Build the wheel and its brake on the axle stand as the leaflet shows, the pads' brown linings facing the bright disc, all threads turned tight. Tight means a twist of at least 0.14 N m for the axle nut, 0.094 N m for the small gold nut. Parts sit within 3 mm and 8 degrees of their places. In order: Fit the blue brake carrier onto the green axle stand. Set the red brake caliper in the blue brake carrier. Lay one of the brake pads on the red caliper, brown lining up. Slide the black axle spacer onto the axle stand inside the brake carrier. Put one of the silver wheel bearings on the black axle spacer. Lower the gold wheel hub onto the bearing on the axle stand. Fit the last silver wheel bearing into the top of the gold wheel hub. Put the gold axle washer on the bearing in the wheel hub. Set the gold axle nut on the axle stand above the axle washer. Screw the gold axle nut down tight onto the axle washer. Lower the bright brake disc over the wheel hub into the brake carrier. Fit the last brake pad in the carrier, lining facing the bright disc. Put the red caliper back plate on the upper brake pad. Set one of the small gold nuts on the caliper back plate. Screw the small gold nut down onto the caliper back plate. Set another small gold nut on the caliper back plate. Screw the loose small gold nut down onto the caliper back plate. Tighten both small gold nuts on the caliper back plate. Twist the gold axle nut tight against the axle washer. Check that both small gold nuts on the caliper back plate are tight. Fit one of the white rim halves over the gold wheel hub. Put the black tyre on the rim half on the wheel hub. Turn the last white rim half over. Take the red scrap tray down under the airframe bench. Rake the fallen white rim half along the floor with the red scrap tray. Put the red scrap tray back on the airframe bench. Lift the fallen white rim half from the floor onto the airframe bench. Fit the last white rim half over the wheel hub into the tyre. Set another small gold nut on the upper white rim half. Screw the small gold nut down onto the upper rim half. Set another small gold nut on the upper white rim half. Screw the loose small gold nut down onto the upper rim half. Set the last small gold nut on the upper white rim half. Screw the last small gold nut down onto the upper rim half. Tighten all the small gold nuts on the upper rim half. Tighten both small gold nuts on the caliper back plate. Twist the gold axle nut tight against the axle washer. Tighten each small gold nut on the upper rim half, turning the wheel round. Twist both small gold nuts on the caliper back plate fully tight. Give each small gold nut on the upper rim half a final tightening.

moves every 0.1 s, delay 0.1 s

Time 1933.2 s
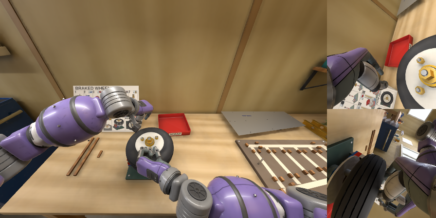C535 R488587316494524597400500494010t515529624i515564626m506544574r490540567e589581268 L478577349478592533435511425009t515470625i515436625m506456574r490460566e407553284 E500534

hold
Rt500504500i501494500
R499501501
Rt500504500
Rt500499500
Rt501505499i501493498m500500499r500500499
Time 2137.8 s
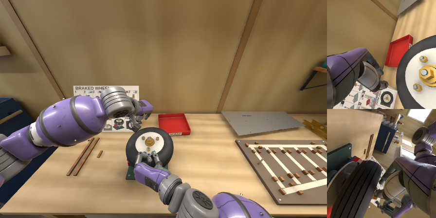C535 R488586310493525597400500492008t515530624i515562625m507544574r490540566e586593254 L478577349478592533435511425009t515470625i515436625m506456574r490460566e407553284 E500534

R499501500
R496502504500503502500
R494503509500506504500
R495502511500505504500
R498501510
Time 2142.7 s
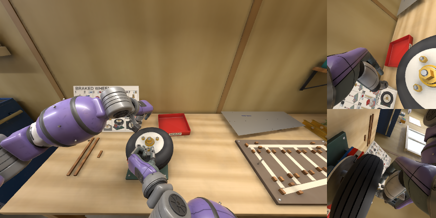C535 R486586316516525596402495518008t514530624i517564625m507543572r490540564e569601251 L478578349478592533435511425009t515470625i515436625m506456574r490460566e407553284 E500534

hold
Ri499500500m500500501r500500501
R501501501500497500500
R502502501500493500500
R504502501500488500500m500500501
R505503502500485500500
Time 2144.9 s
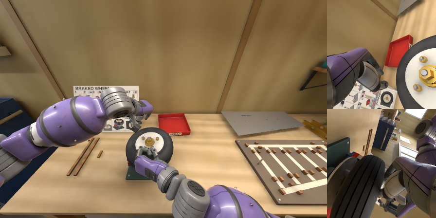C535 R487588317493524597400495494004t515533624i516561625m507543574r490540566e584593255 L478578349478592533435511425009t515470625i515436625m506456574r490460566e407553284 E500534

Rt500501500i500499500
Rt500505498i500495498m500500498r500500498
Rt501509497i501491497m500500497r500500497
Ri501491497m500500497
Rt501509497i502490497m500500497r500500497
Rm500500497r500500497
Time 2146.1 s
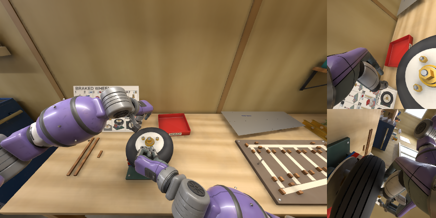C535 R487588317494524597400495495000t515536624i516558625m507544566r490541558e583593255 L478578349478592533435511425009t515470625i515436625m506456574r490460566e407553284 E500534

R498500500500509500500t502517494m500501498
R499501500500507500500
R500501500500504500500
Rm500500499r500501499
R500500500
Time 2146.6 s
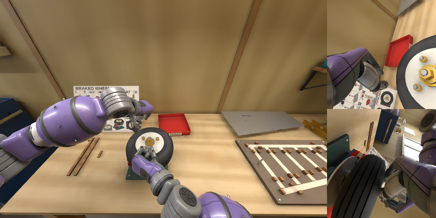C535 R486588317505524597400495506001t515535624i516558625m507545563r490542556e576598252 L478578349478592533435511425009t515470625i515436625m506456574r490460566e407553284 E500534

hold
hold
R500500500500502500500t503521492i503481492
R499501500500504500500t503522491i503480491
R499501500500505500500
R499500500500507499500
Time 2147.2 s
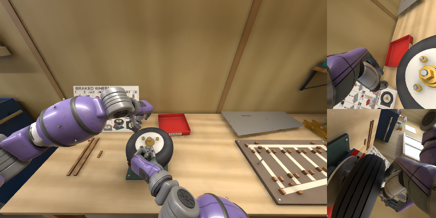C535 R486588317508524597401495509001t515535624i516557625m507545562r490543555e575599252 L478578349478592533435511425009t515470625i515436625m506456574r490460566e407553284 E500534

R499500500500508499500
R498500500500508500500
R499500500500506500500
R500500500500504500500
hold
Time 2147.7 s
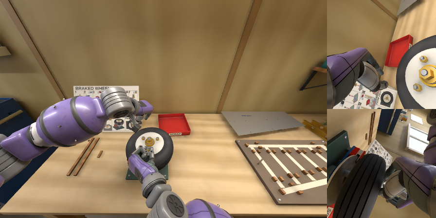C535 R486588317519524595402495521001t515535624i516557625m507545562r490543555e567602249 L478578349478592533435511425009t515470625i515436625m506456574r490460566e407553284 E500534

Rt504523491
hold
hold
R500500500500502500500t505525490i504479491
R499500500500504500500t505525489
R499500499500506500500
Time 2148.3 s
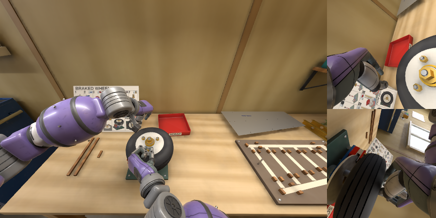C535 R486588317522524594403495524001t515535624i516557625m507545562r490543555e566603249 L478578349478592533435511425009t515470625i515436625m506456574r490460566e407553284 E500534

R499500499500508500500
R499500500500507500500
R498500499500505500500
R499500499500503500500
hold
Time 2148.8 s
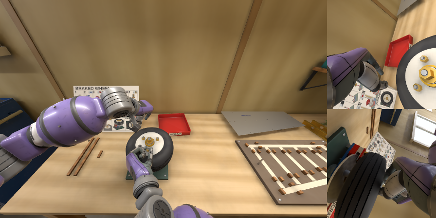C535 R486588317532524592406495534001t515536624i516558625m507545562r490543555e559604247 L478578349478592533435511425009t515470625i515436625m506456574r490460566e407553284 E500534

hold
R500500499500502500500
R500500500500504500500
R499500499500505500500
R499500499500506500500
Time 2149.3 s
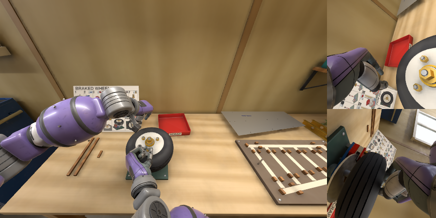C535 R486588317535524590407495537001t515536624i516558625m507545562r490543555e557605246 L478578349478592533435511425009t515470625i515436625m506456574r490460566e407553284 E500534

R499500499500506500500
R499500499500505500500
R499500499500503500500
hold
hold
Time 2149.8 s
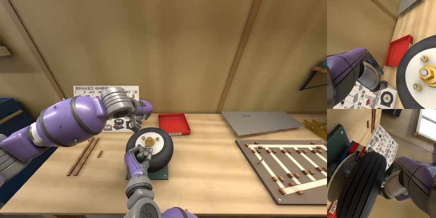C535 R486588317541525588410495544001t515535624i516558625m507545562r490543555e552606245 L478578349478592533435511425009t515470625i515436625m506456574r490460566e407553284 E500534

R500500499500502500500
R500500500500504500500e494500502
R499500500500505500500
R499500500500506500500
R499500500500506500500
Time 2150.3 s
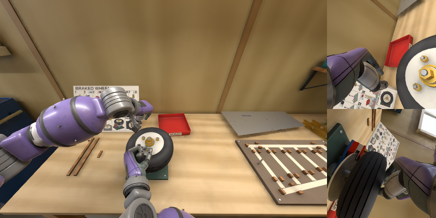C535 R486588317546525585413495548001t515535624i516558625m507545562r490543555e550605245 L478578349478592533435511425009t515470625i515436625m506456574r490460566e407553284 E500534

R499500499500505500500
hold
hold
R500500499500502499500
R500500499500504499500
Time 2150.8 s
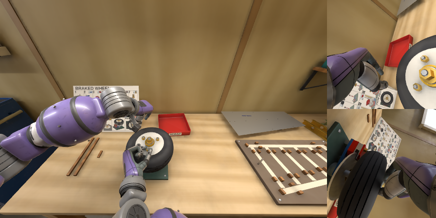C535 R485588317550525583415495553001t515535624i516558625m507545562r490543555e546606244 L478578349478592533435511425009t515470625i515436625m506456574r490460566e407553284 E500534

R499500499500504500500
R499500499500504500500
hold
hold
hold
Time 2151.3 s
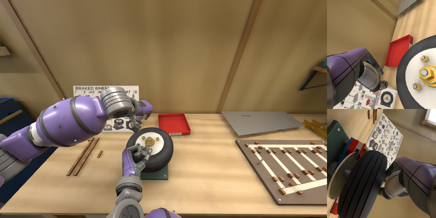C535 R485588317555524580418496557001t515535624i516558625m507545562r490543555e543605244 L478578349478592533435511425009t515470625i515436625m506456574r490460566e407553284 E500534

Rt504519493i503483493
Rt501507498i501494498
R500500500t500499500i500501500
Rt500499500
Rt500498500i499501500
Rt500498500i499502500
Rt500497500
Rt500498500i500502500
Ri500501500m500500502r500499502
Rm500499505r500499505
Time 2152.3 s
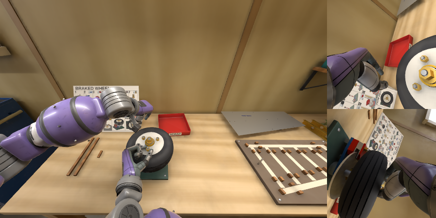C535 R485588317555524580418496558008t515531624i515562625m507545562r490543555e542605244 L478578349478592533435511425009t515470625i515436625m506456574r490460566e407553284 E500534

Rm500499508r500499505
R500499499m499500505r500499505
R499498499m500500503r500499505
R499499499m500500502r500499505
Rm500500502
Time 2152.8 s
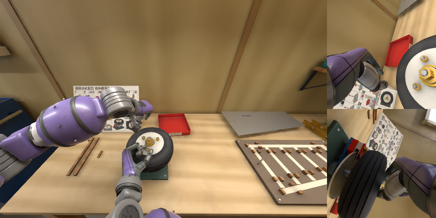C535 R485587316555524580418496558008t515531624i515563626m506544570r490541563e542605244 L478578349478592533435511425009t515470625i515436625m506456574r490460566e407553284 E500534

Rm500500502
Rm500500502
R500499499m500500502
R497492495m500500502
R494484491e491497508
R490481486e489495515
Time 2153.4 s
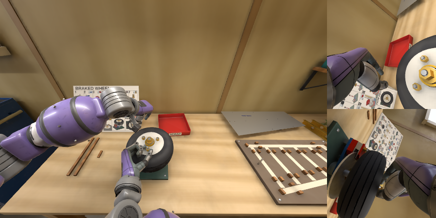C535 R485586316555524580418496558008t515531624i515563626m507543574r490540566e541605244 L478578349478592533435511425009t515470625i515436625m506456574r490460566e407553284 E500534

R489482484e489494516
R492488489e491495510
hold
hold
hold
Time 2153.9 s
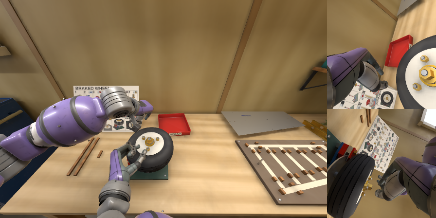C535 R481579310555524580418496558008t515531624i515563626m507543574r490541566e537603249 L478578349478592533435511425009t515470625i515436625m506456574r490460566e407553284 E500534

L493504503496499493500t500502500i500499500
L485508506493497487500
L479510507492496483500t500501500
L480510507492497482500
L481510506491497483500
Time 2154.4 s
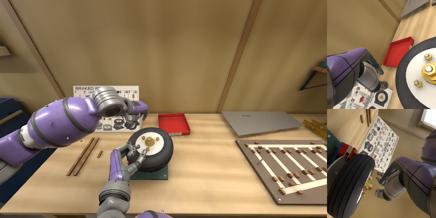C535 R481579310555524580418496558008t515531624i515563626m507543574r490541566e537603249 L474580351491596525439514422011t515472625i515436625m506456574r490460566e402554280 E500534

L482510506491496483500
L482510504491496483500
L482511503491497482500
L483511502492497483500
R500499502499501500500 L484512501492496483500
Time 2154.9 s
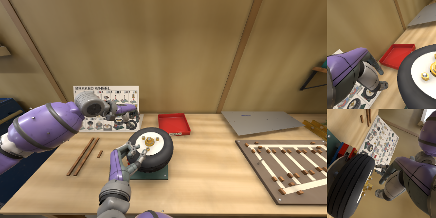C535 R481579310555524580418496558008t515531624i515563626m507543574r490541566e537603249 L466586353520597509449519416011t515472625i515436625m506456574r490460566e396557272 E500534

R501494512496506499500e488492517 L485512499491496483500
R501488523492511498500e479481534 L486512498491497483500
R502486531489514498500e474473543 L486512497491497483500
R502488533488515498500e475470541 L487512496491497483500
R502491533488515497500e478467539 L488513494491496482500
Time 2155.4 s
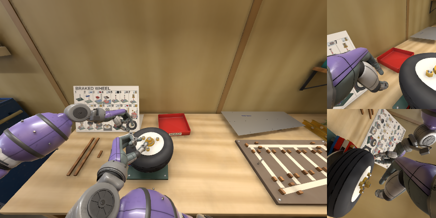C535 R482576318565530569427503568008t515531624i515563626m507543574r490540566e530597261 L459591352549587496460519410011t515472625i515436625m506456574r490460566e393561265 E500534

R502493533489515497500e481465535 L489512493492496483500
R502498533489515497500e485465531 L489512492491497483500
R502503534489515498500e486465528 L491513490491497483500
R503507535488515498500e486464525 L491513489491497483500
R503510534489515498500e485464521 L492513488491497483500
